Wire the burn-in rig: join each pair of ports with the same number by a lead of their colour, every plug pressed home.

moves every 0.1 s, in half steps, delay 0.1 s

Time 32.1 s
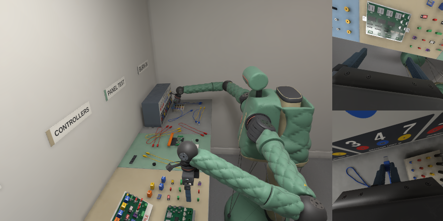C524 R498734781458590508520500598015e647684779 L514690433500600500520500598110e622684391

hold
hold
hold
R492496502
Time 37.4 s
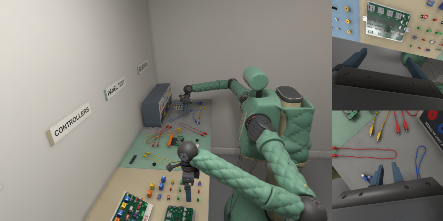C524 R528720718477591465416500554024e660678780 L514690433500600500520500598110e622684391

R548500429500460500500
R547496430498460499500
R547498430498460499500
R547498430500460500500
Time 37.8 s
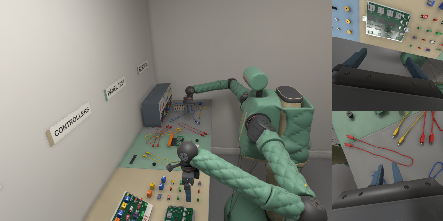C524 R538720703489591459404500527024e657680780 L514690433500600500520500598110e622684391

R547498430500460500500
R549498432498460499500
R548500433498460499500
R546504435500460500500
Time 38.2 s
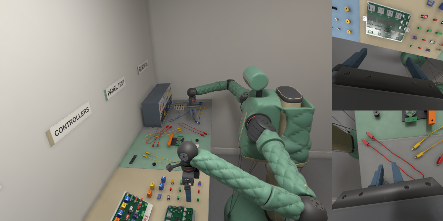C524 R548720688501591458400500498024e652681780 L514690433500600500520500598110e622684391

R546508435500462500500
R548512433498460499500e453514497
R545514436498460499500e446512495
R545516436500460500500
